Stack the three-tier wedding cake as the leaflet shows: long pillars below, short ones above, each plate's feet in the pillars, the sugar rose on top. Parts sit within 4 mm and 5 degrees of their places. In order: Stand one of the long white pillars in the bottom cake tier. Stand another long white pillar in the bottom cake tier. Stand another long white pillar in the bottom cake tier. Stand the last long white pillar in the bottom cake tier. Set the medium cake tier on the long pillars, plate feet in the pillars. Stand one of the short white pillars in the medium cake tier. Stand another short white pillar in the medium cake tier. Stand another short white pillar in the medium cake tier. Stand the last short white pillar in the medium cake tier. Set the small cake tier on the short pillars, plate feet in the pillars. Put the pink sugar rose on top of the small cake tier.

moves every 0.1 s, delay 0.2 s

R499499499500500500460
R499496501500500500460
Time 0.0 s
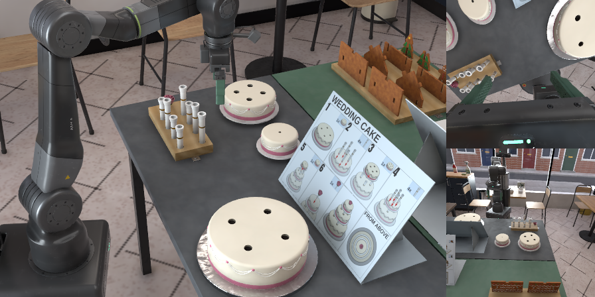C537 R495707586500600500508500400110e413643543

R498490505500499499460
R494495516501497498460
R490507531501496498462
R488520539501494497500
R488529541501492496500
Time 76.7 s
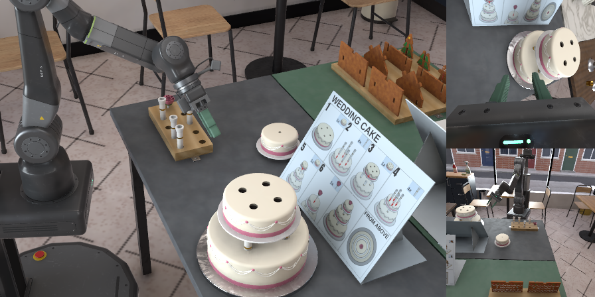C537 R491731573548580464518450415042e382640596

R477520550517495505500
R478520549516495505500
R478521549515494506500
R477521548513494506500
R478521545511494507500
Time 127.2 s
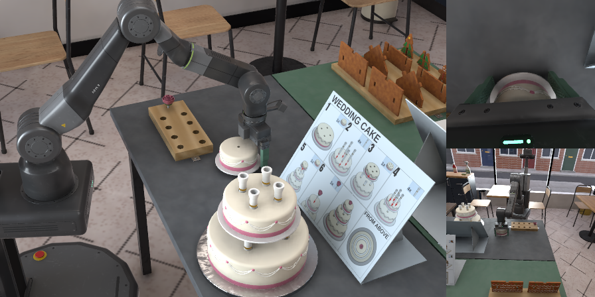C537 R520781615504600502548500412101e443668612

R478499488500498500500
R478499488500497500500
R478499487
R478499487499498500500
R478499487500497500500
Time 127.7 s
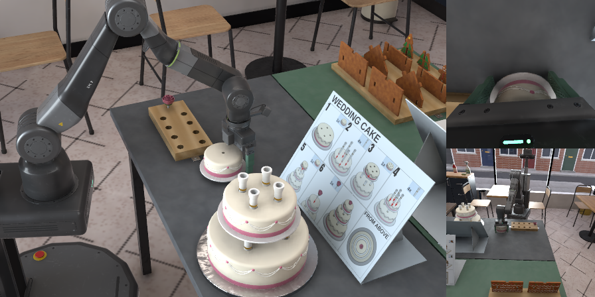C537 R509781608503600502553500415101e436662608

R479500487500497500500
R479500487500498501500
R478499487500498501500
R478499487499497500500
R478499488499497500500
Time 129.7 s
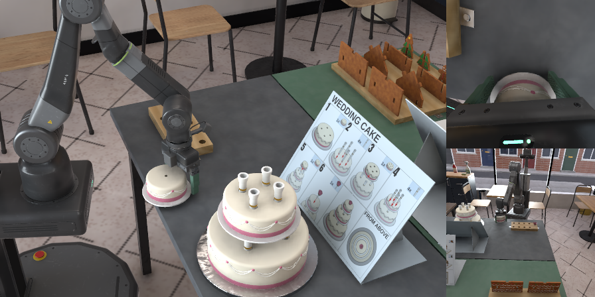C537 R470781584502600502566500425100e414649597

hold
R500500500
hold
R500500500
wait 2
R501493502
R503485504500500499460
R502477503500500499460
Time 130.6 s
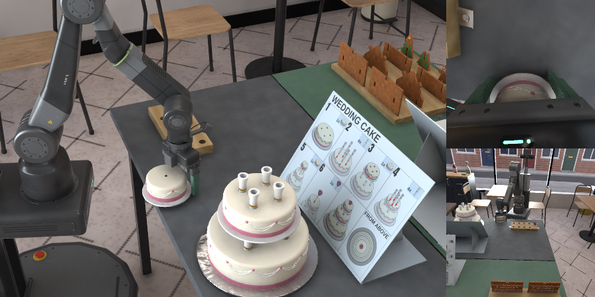C537 R470781584502600502565500424100e414649597

R501471501501501499460
R499466501505502497500
R498463501509503494477
R495460499512505492500
R491458497514506492500
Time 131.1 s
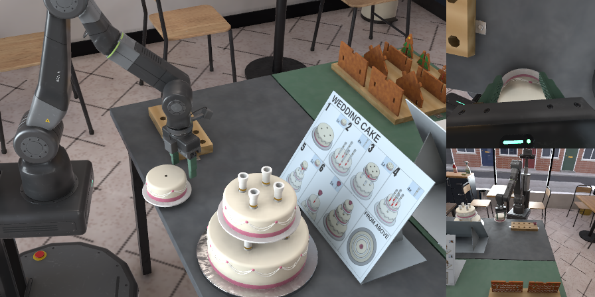C537 R471766586506600507564501423060e399643595

R486461496515507492500
R482467494516507493500
R478475491516508494500
R476482489516509495500
R475490489516509496500
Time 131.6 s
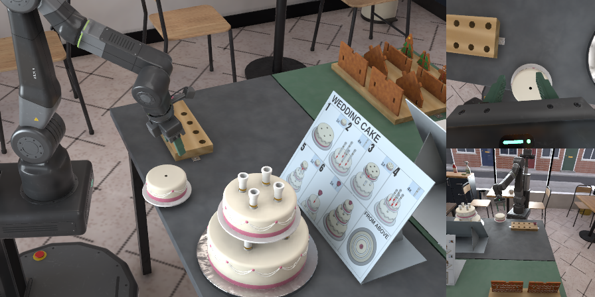C537 R464746583523592532555515418056e377640594

R476496490515510497500
R478500490515511498500
R479504491515511498500
R482507491515511498500
R485508492515511498500
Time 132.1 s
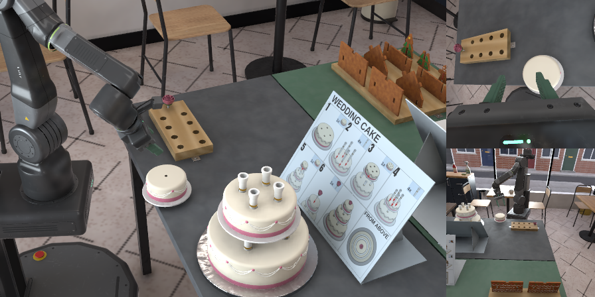C537 R451743577538577551540537416056e372640594

R487509493514511498500
R488509494514511498500
R489510495515511498500
R490511495515511498500
R492511495515511499500
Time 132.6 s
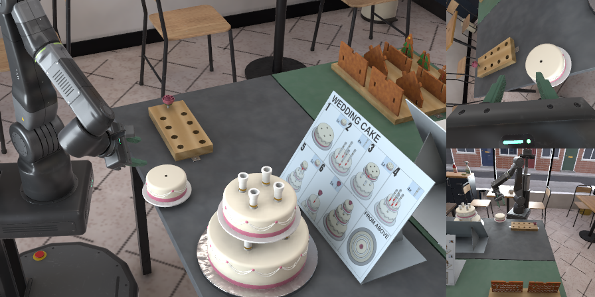C537 R443747573553559561525558422056e379641586

R493511495515512499500
R494511496514512498500
R495511497514511498500
R496512497515510499500
R497512497515511499500
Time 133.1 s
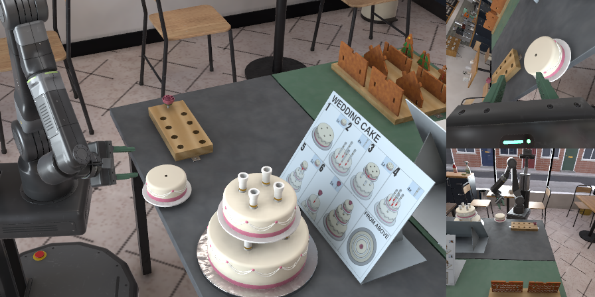C537 R439753570568539562511578438056e387645567

R498512497515511498500
R498513497516510498500
R499514498516510499500
R500514498515510499500
R501515499515510499500
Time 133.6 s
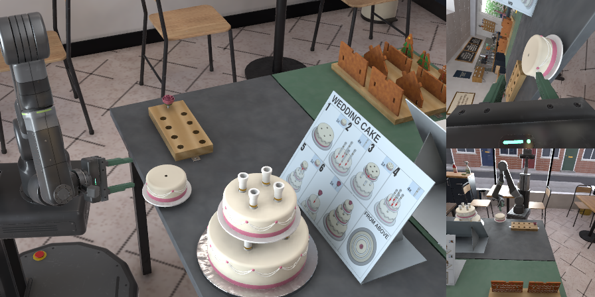C537 R438761568581519555503593463056e392657541

R502517499516510500500
R504519500516509500500
R506520501514508500500
R506517501510506500500
R504512502506504500500
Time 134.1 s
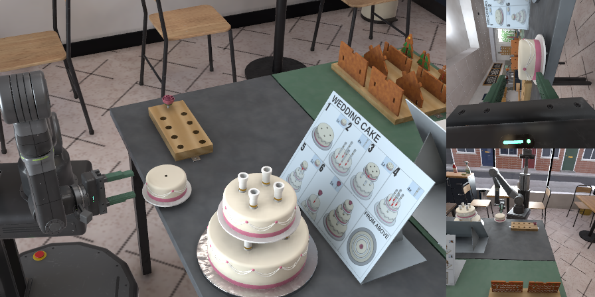C537 R439770567590504543500600492056e397680515

R502507502503502500500
hold
hold
hold
hold
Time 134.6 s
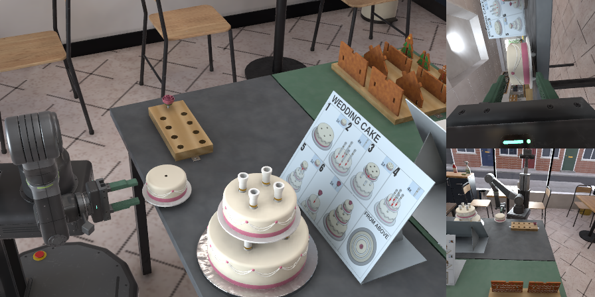C537 R441775568592500538500600500056e399688509

hold
R501499501
hold
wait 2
R502500502
R504500503
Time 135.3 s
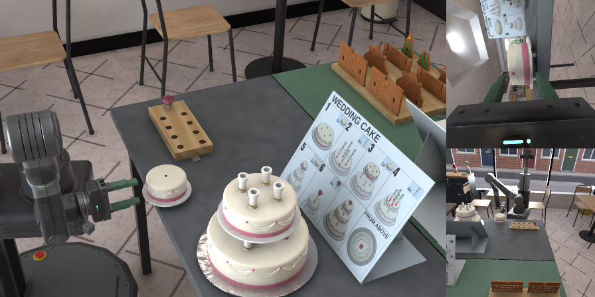C537 R441774568592500538500600500056e400688510

R505500503
R505500503
R507499504
R510499505
R512499505
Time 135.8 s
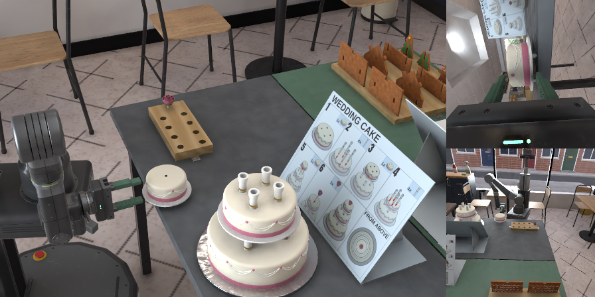C537 R444774569592500538500600500056e404688511

R512499506
R511499506
R511500505
R511500505
R510500505
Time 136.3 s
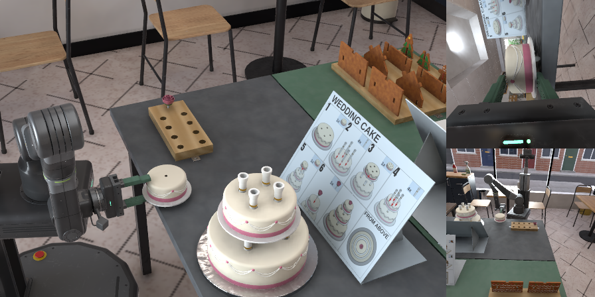C537 R450774572592500538500600500056e412687515

R508500504
R507500503500500500490
R505500502
R502500502
hold
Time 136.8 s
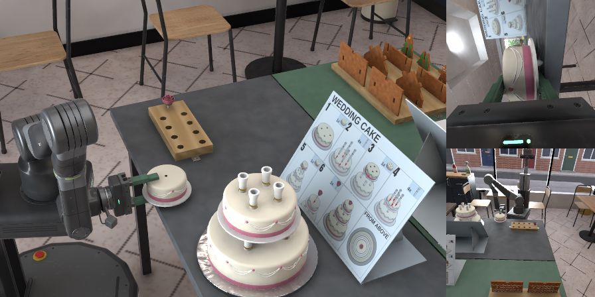C537 R455774573592500538500600500053e417687518

R500500502500500500493
hold
hold
hold
hold
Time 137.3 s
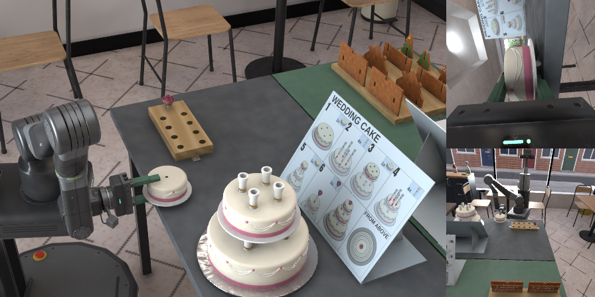C537 R455775574592501538499600500047e418687518

R500498500500500499509
hold
R500495501
R499491501500500499490
R500485501
R501478500501500499497
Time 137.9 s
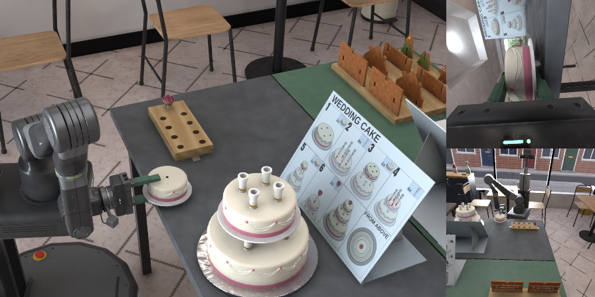C537 R455773574592501538499600500048e417685520

R503469498
R505462495
R510458490
R510465489
R505482495
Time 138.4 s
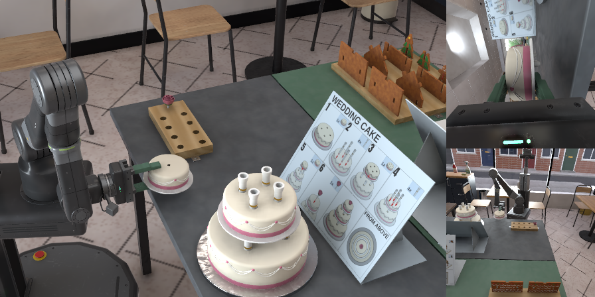C537 R457758572592501538499600500047e406661540

hold
hold
R500494501500500500500
R501489500
R503482497500500498500
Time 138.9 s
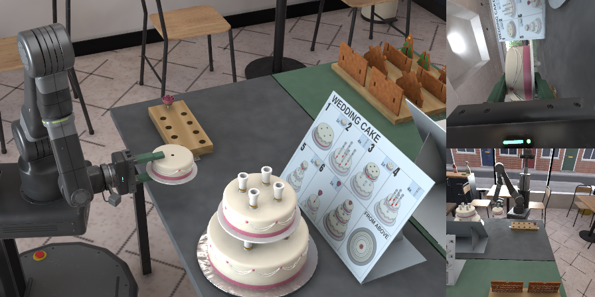C537 R459752569592501538499600500048e402656547

R507475493
R513469487
R518465481501500498500
R523465476
R527466473501501498500
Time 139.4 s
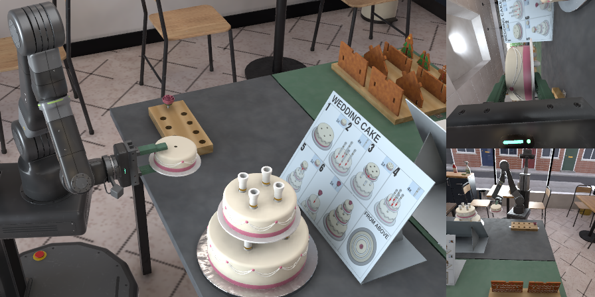C537 R463741566592501538499600500048e395649559

R529468471500501497500
R529471470500500497500
R530473469501500497500
R531475468501501497500
R531477468501501497500
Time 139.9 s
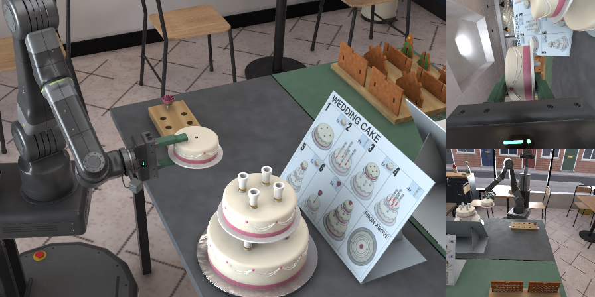C537 R480723549592497538502600501048e392646567

R531479467
R532480466501501498500
R533483466501501497500
R533487467
R531491468
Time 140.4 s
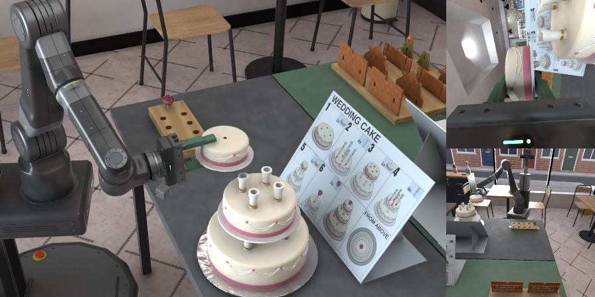C537 R498711530593494537505600503048e400650559

R525498473500501498500
R518505480
R510508489
R504507496
R500503499
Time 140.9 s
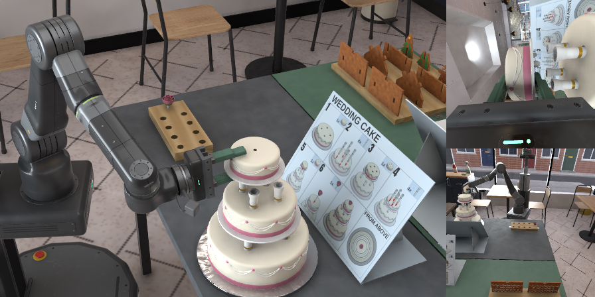C537 R512710516593492537507600503048e408657550

hold
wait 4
R498498501
hold
hold
hold
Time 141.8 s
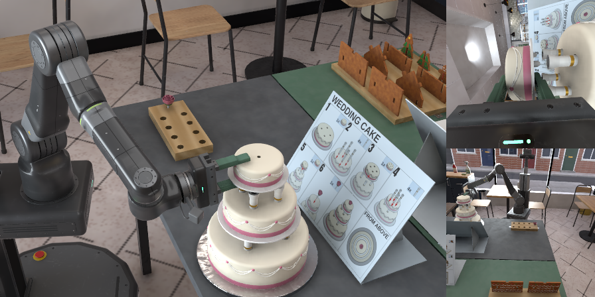C537 R512712515593492537507600503048e409657549

R501499503
R502501504501499498500
R502504504
R502506502
R501506502
R499506502
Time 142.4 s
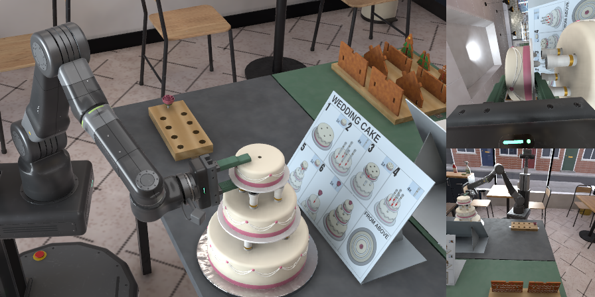C537 R513714516592491537508600504048e410659548

R499505501
R499504501
R499502501
hold
hold
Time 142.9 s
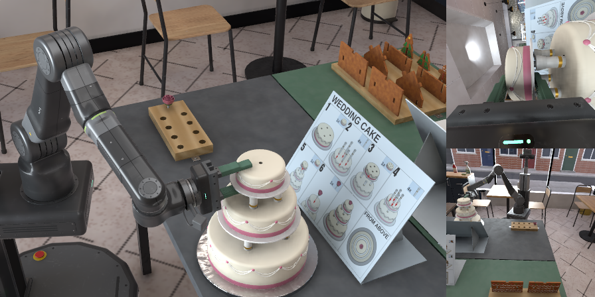C537 R514718516592491537508600504048e412660547

hold
R499498501500500500522
hold
hold
hold
hold
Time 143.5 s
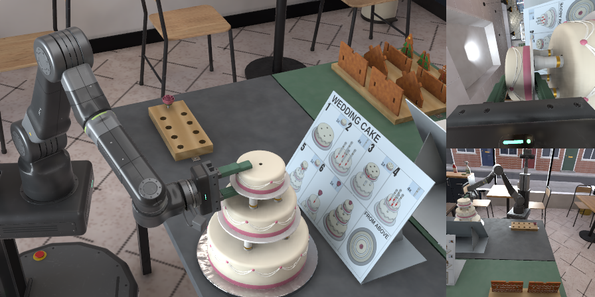C537 R514718516592492537507600503048e412660547

hold
R495500499
R488498497
R479497493
R469498489
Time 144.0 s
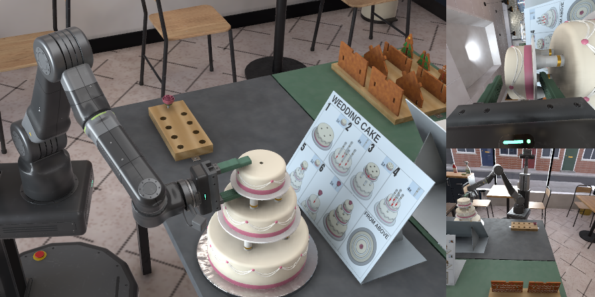C537 R512718516592491537508600504070e410659547

R467499493500500501486
R473498503500499503500
R479497519500498506500
R482497537499496509500
R483497550498494512500
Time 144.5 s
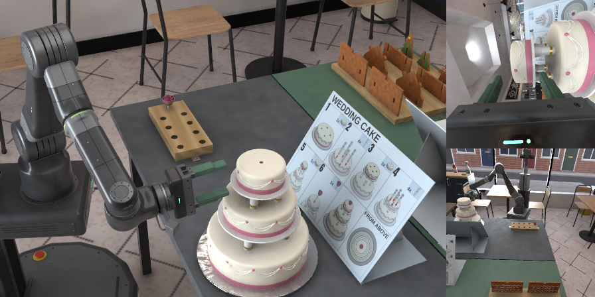C537 R498717514592494538505600504056e402655550

R484497554497493514500
R484498555495493514500
R485499555493492514500
R485499555491491514500
R485500555490491513500
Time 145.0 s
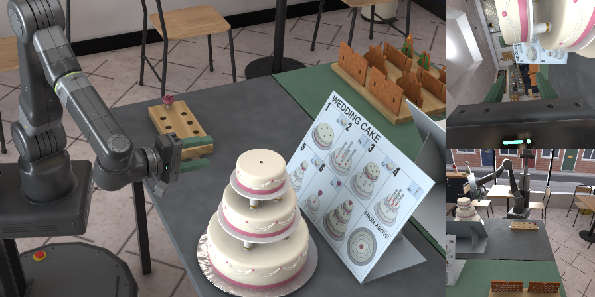C537 R489716541586518547481598497056e391644572

R485501554489490512500
R485501553488490512500
R486501551487490510500
R486501550487489509500
R486503549487489508500
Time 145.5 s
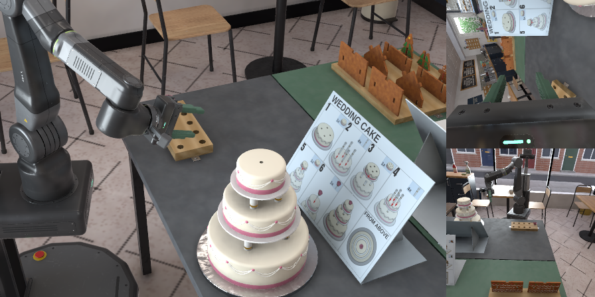C537 R480717570569547554462588472056e376640592

R487503548486489506500
R487503547486488505500
R487503546486487504500
R488504545486487502500
R488505545487487501500
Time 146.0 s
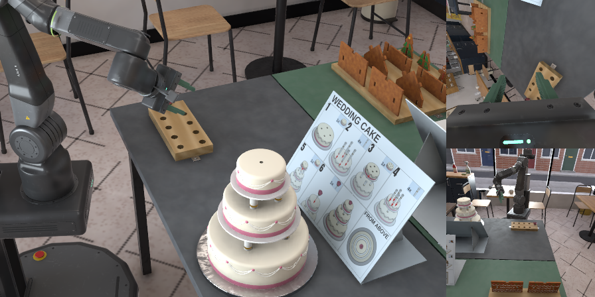C537 R473718597551569551461572442056e361640597

R489505545488486500500
R489506545488486499500
R489507546488486498500
R489508546488485497500
R490509546489485496500
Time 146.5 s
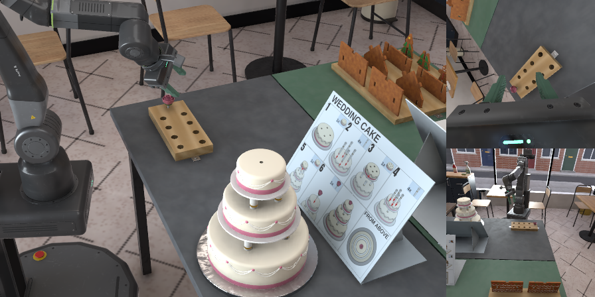C537 R467721622539581544479554418056e357641591

R490512547489486496500
R490515547489486496500
R490517548490485496500
R490520548490486496500
R490525546489487496500
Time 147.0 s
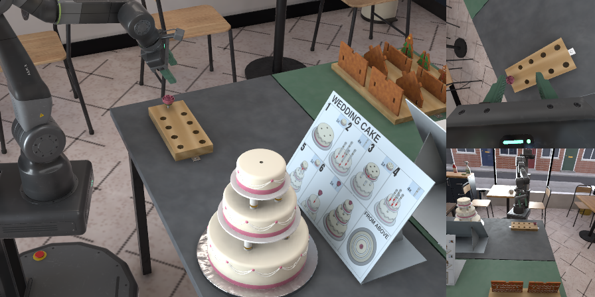C537 R461728648534587535507534406056e366640590

R491531542489487496500
R492537538489488497500
R494541530489491499500
R496544520489493500500
R497539511491495500500
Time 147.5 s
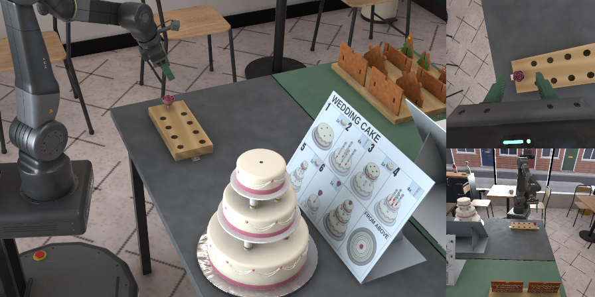C537 R456744671533591523532512406056e381641608

R498529504494497501500
R499516499497499501500
R500506498
hold
hold
